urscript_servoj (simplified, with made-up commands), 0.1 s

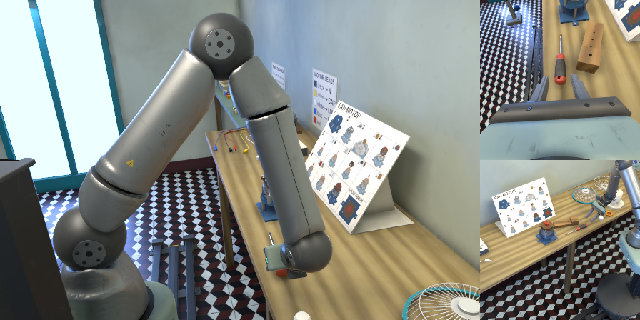R joints 59 36 -20 132 75 64 13, 283 -289 69, 71 31 -64, 40 -92 0, 45. Torso joints 507. Base. Camera -439 -409 610, 89 25 -38, 25 -97 -7
servoj([1.0295, 0.6232, -0.3438, 2.3028, 1.3151, 1.1237, 0.2318])
rq_move(150)
set_torso([0.507])
set_base([0.000, 0.000, 0.0000])

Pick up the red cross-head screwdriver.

servoj([1.0482, 0.6631, -0.3010, 2.3300, 1.4239, 1.1433, 0.1685])
rq_move(143)
